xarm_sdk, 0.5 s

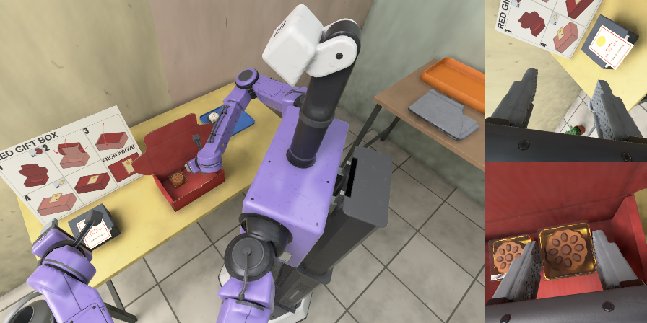R 441 -120 71, 54 -30 -79, -49 -87 0, 57. L 493 345 340, 71 -32 -62, -64 6 -76, 61. Base. Camera 50 403 940, 20 -57 -80, -92 -39 4
right.set_servo_cartesian([441.3, -119.6, 71.2, -179.8, -38.0, -29.4])
right.set_gripper_position(518)
left.set_servo_cartesian([493.4, 344.9, 339.9, -129.3, -9.8, -106.6])
left.set_gripper_position(552)
base.move(0.0, 0.0, 0.0)

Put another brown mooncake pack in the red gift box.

right.set_servo_cartesian([446.2, -123.4, 34.7, -179.7, -37.9, -29.2])
right.set_gripper_position(464)
left.set_servo_cartesian([493.4, 344.6, 340.2, -129.2, -9.8, -106.7])
base.move(0.1, 0.0, 0.0)
